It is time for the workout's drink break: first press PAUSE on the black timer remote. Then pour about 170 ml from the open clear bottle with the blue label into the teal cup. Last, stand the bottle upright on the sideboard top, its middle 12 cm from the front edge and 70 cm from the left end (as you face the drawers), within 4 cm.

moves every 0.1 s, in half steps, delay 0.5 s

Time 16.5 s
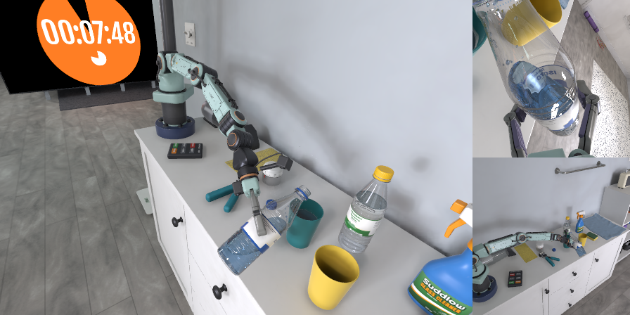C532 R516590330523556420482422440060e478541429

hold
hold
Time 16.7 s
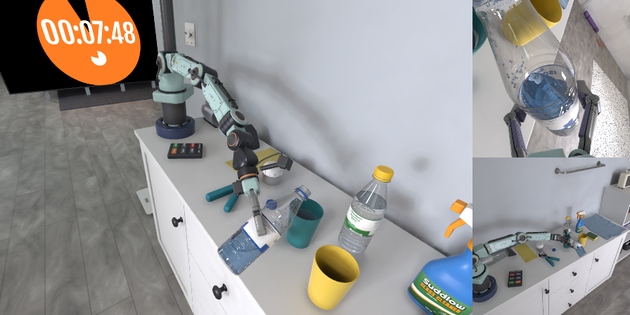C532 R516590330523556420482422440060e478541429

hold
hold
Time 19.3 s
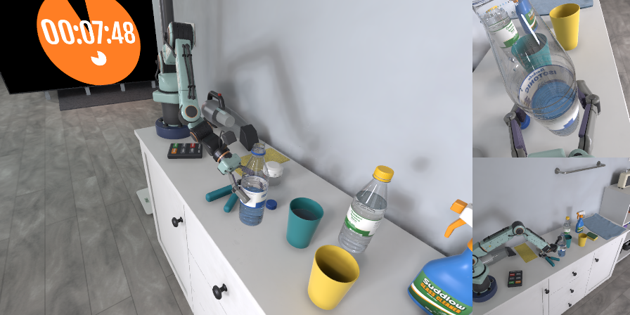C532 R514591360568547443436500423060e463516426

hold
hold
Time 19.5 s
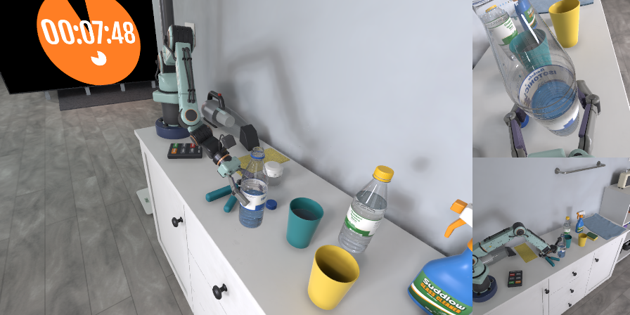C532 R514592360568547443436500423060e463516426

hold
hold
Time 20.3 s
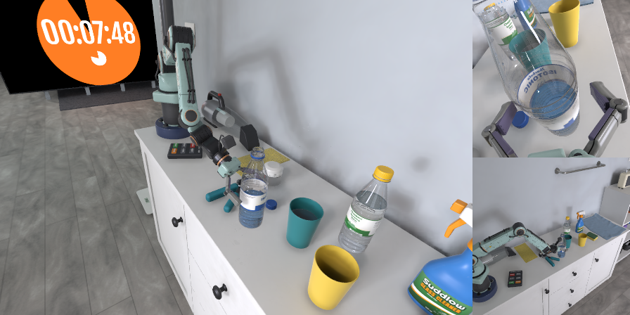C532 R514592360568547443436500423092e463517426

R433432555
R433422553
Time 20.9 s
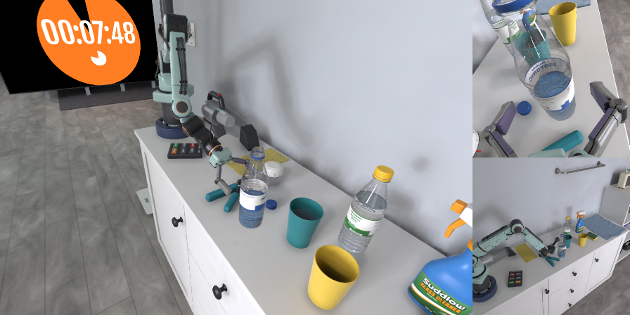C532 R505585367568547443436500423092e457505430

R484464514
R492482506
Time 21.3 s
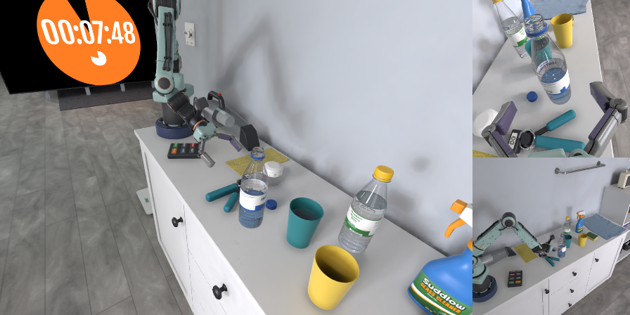C532 R495572375567547443436500424092e451492438

hold
hold
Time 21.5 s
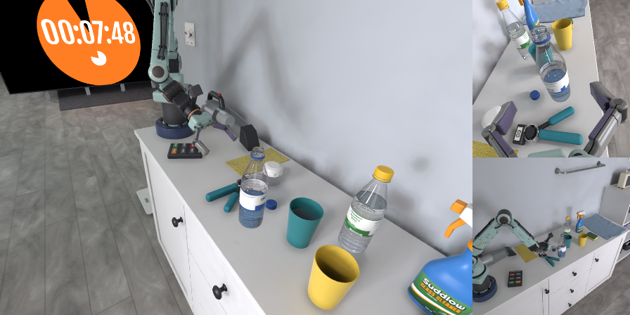C532 R493567377568547443436500423092e450489441

hold
hold
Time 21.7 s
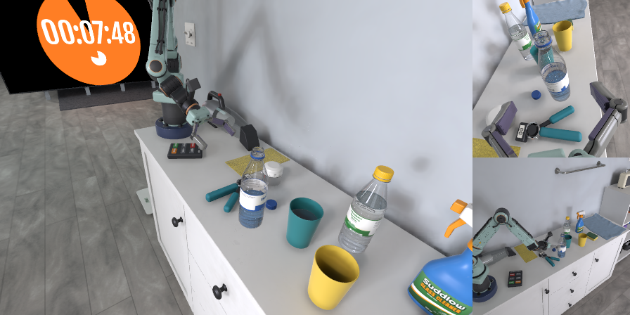C532 R493566377568547443436500423092e450488441

hold
hold
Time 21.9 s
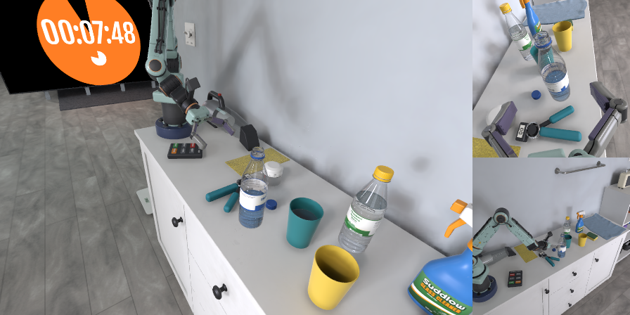C532 R492566377568547443436500423092e450488441

hold
hold
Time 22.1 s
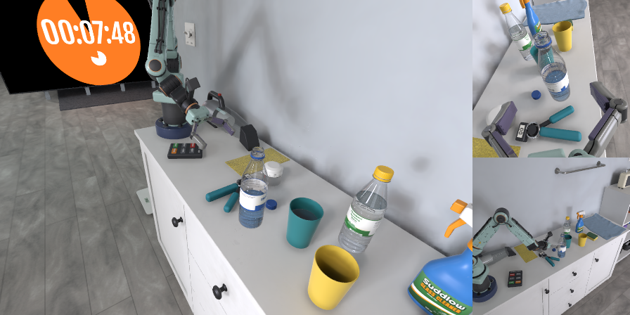C532 R492566377568547443436500423092e450488441

hold
hold
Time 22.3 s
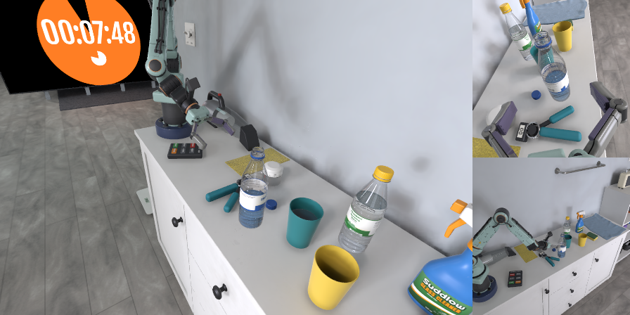C532 R493566377568547443436500423092e450489441

hold
hold
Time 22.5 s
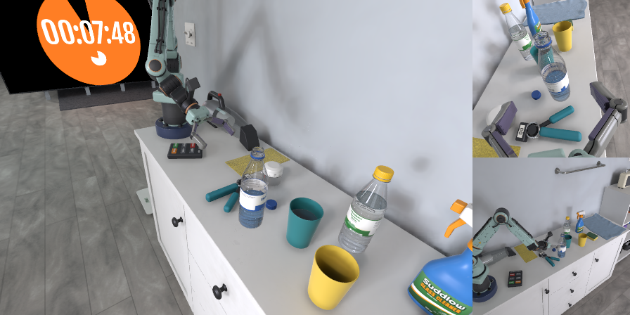C532 R493566377568547443436500423092e450489441

hold
hold
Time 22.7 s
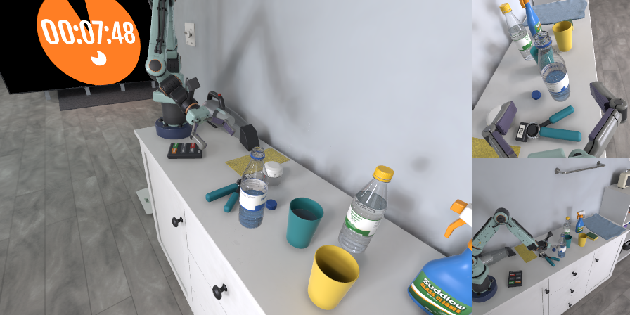C532 R493566377568547443436500423092e450489441

hold
hold
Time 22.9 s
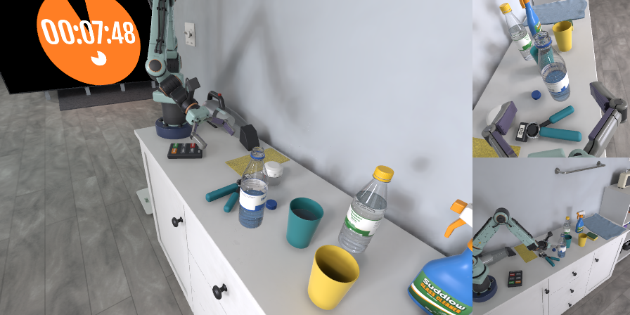C532 R493566377568547443436500423092e450489441

hold
hold
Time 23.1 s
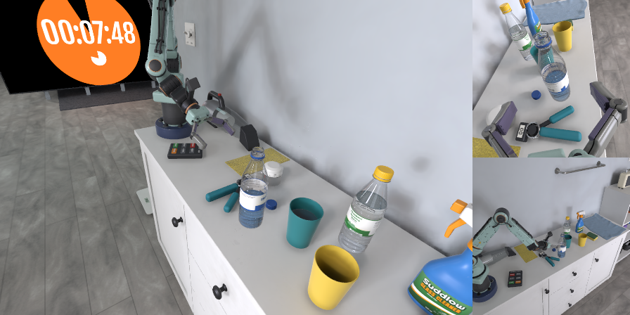C532 R493566377568547443436500423092e450489441

done
